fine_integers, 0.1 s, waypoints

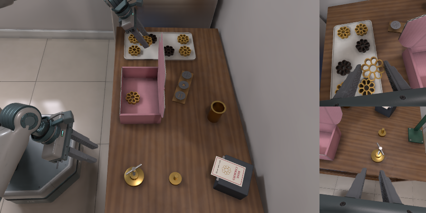R 543 -332 191, 50 0 -86, -1 -100 0, 35. L 723 257 121, 50 0 -86, 0 -100 0, 62. Base. Camera 695 -633 949, 8 53 -85, 100 -5 6
54275,-33187,19103,30319,-105,8158,3549,72313,25682,12139,-30315,-4,-8205,6186,0,0,0

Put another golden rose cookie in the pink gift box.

54287,-33228,19116,30377,20,8126,3469,72174,18114,11930,-30368,8,-8142,6012,71,62,5
